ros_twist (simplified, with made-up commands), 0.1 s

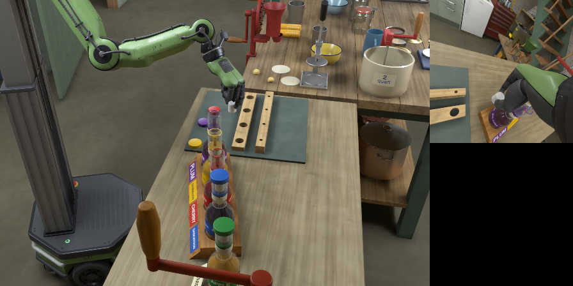R 562 -453 222, 0 0 -100, 54 -84 0, 8, tips 15 31 124, 15 64 125, 7 44 63, -10 43 56. Base. Camera 306 -1609 941, 14 79 -59, 98 -18 -1

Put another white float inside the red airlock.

twist: {linear: {x: -0.034, y: -0.174, z: 0.085}, angular: {x: -0.01, y: 0.00, z: -0.67}}
gripper: {position: 0.000}
thumb: {thumb_x: 0.000, thumb_y: 0.000, thumb_z: 0.000}
index: {index_x: 0.000, index_y: 0.000, index_z: 0.000}
middle: {middle_x: 0.000, middle_y: 0.000, middle_z: 0.000}
ring: {ring_x: 0.000, ring_y: 0.000, ring_z: 0.000}
cmd_vel: {linear: {x: 0.000, y: 0.000}, angular: {z: 0.00}}
